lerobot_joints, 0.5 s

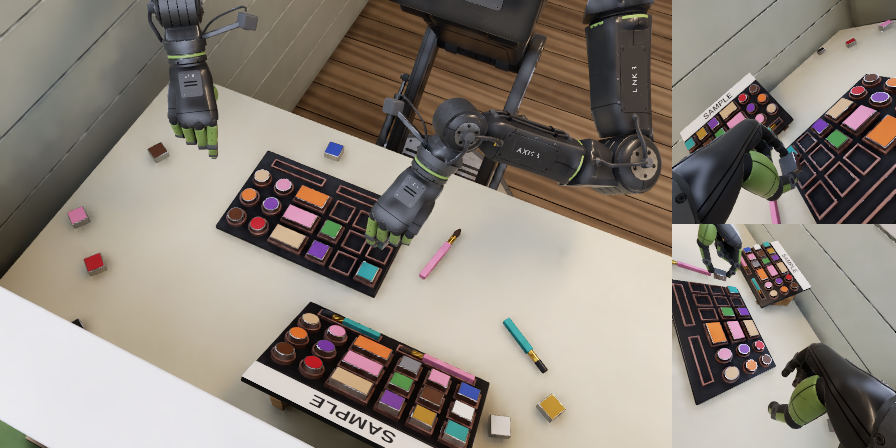R joints 79 69 -80 108 84 -54 4, 493 -271 123, 0 0 -100, 82 57 0, 26, tips 15 18 124, 15 75 125, 6 44 74, -10 40 66, -22 39 59. L joints 50 29 -54 111 31 -82 50, 507 56 80, 6 -10 -99, -97 22 -8, 14, tips 15 -26 124, 16 -66 125, 7 -44 64, -10 -42 57, -22 -41 51. Torso joints 377. Base. Camera 1008 226 965, -47 -24 -85, -45 89 0
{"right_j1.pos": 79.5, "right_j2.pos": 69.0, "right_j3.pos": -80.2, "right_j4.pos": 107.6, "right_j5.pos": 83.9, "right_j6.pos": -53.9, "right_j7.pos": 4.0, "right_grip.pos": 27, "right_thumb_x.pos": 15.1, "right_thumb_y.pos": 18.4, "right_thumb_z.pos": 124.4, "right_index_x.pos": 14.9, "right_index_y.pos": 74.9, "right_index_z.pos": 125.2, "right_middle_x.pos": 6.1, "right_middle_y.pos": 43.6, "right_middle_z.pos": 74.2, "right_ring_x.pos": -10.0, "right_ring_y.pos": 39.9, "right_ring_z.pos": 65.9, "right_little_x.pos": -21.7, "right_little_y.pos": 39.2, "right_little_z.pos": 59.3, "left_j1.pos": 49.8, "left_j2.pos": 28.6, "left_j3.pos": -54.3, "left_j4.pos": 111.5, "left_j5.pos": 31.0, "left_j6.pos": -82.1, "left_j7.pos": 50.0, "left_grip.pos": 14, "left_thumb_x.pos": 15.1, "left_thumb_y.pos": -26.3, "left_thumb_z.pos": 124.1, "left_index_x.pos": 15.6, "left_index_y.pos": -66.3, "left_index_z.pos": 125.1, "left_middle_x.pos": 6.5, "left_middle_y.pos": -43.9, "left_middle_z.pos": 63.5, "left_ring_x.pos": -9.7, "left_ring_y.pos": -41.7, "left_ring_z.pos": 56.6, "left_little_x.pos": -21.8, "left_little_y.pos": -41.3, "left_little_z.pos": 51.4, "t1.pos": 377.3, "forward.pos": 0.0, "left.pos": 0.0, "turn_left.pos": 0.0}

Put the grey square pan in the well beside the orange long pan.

{"right_j1.pos": 79.5, "right_j2.pos": 68.9, "right_j3.pos": -80.2, "right_j4.pos": 107.7, "right_j5.pos": 83.8, "right_j6.pos": -54.0, "right_j7.pos": 4.1, "right_grip.pos": 27, "right_thumb_x.pos": 15.2, "right_thumb_y.pos": 17.9, "right_thumb_z.pos": 124.4, "right_index_x.pos": 14.8, "right_index_y.pos": 74.9, "right_index_z.pos": 125.1, "right_middle_x.pos": 6.0, "right_middle_y.pos": 43.6, "right_middle_z.pos": 74.3, "right_ring_x.pos": -10.0, "right_ring_y.pos": 40.0, "right_ring_z.pos": 66.1, "right_little_x.pos": -21.5, "right_little_y.pos": 39.2, "right_little_z.pos": 59.4, "left_j1.pos": 46.8, "left_j2.pos": 13.8, "left_j3.pos": -63.2, "left_j4.pos": 112.0, "left_j5.pos": 11.0, "left_j6.pos": -94.6, "left_j7.pos": 70.3, "left_grip.pos": 0, "left_thumb_x.pos": 16.1, "left_thumb_y.pos": -36.8, "left_thumb_z.pos": 121.4, "left_index_x.pos": 17.1, "left_index_y.pos": -55.8, "left_index_z.pos": 122.4, "left_middle_x.pos": 6.6, "left_middle_y.pos": -44.3, "left_middle_z.pos": 63.1, "left_ring_x.pos": -9.7, "left_ring_y.pos": -41.8, "left_ring_z.pos": 56.4, "left_little_x.pos": -21.4, "left_little_y.pos": -40.9, "left_little_z.pos": 51.4, "t1.pos": 376.9, "forward.pos": 0.1, "left.pos": 0.1, "turn_left.pos": 0.0}
